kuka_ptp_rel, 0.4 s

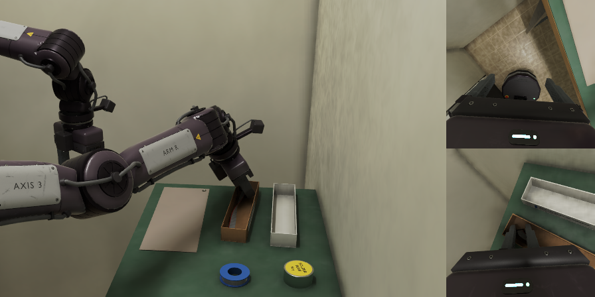R joints 70 4 -27 27 -28 -60 73, 818 -183 23, 52 -10 -85, -46 -87 -18, 20. L joints 115 12 -116 80 -74 27 157, 540 53 73, 0 0 -100, 0 -100 0, 110. Torso joints 646. Camera -47 -818 530, 72 59 -36, 64 -77 1

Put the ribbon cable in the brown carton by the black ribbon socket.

R: PTP_REL {A1 -2.58, A2 1.94, A3 2.12, A4 9.33, A5 -5.61, A6 -5.95, A7 4.55}
L: PTP_REL {A1 -0.03, A2 0.03, A3 0.00, A4 0.07, A5 0.04, A6 -0.06, A7 0.05}
